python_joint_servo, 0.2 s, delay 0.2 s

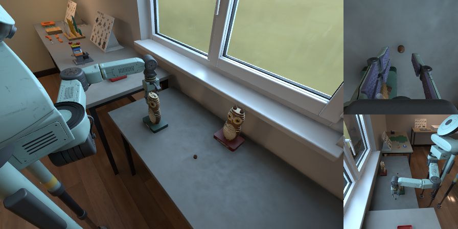R joints -70 92 90 91 88 90 78, 730 225 66, 0 0 -100, 99 -17 0, 44. Torso joints 607. Base. Camera 186 -438 697, 55 51 -66, 68 -73 1
arm.servo_j([-1.221, 1.611, 1.568, 1.597, 1.527, 1.572, 1.361])
arm.gripper.move(0.044)
torso.move(0.607)
base.move(0.000, 0.000, 0.000)

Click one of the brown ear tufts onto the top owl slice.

arm.servo_j([-1.218, 1.572, 1.610, 1.592, 1.568, 1.530, 1.364])
arm.gripper.move(0.032)
